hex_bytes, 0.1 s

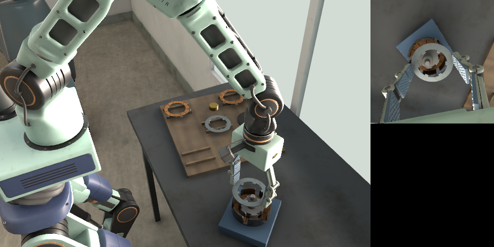R 126 685 541, -1 100 1, -69 -2 72, 86. Base. Camera 800, -3 65 76, 100 5 0

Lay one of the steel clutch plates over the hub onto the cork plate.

80C7DE85480080080066F800800800
